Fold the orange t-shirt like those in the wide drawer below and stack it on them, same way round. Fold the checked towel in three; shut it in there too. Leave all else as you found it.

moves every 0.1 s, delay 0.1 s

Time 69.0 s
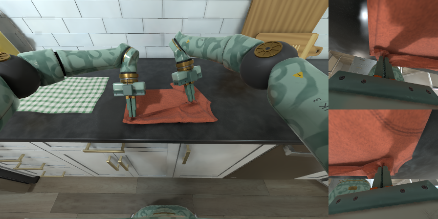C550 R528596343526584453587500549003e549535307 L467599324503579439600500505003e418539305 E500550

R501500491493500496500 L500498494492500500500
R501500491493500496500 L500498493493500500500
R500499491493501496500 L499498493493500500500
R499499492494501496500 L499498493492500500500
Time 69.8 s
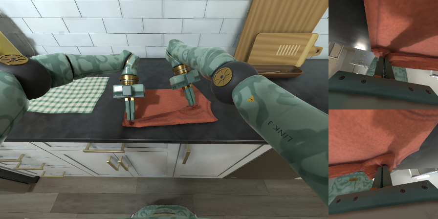C550 R528596337533572439588500547003e536543304 L466598319504565424600500505003e422541306 E500550

hold
hold
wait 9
R503497492501503500500
R502493486504506501500
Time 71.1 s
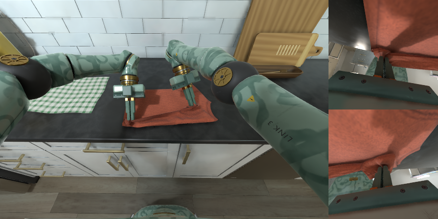C550 R528596336533571438589500546003e542539306 L467598319504565424600500505003e422541306 E500550

R499488485507507504500
R499489483506507503500
R499489483505507503500
R500489483505508503500
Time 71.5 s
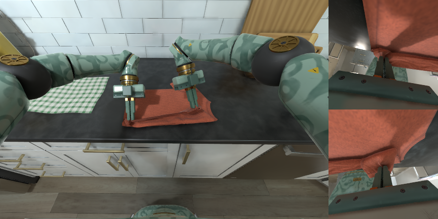C550 R528592330524578442593499537003e562531308 L466598319504565424600500505003e422541307 E500550

R501489483505508502500
R501490482505508502500e531496495
R500492481505508502500
R501495480505508502500
